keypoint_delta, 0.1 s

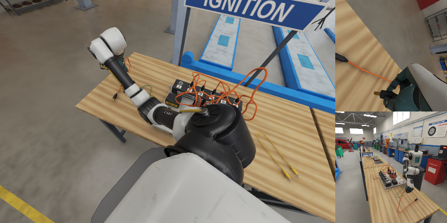R -225 434 550, 33 91 25, -86 18 48, 3, tips 14 34 124, 16 59 126, 7 45 63, -10 43 56, -22 42 51. Base. Head -52 55. Camera 580, 5 85 53, 100 -6 0

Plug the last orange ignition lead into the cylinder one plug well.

R496498500507492519515490516t505528488i504472486m500500500r500500500l500500500 B500500500
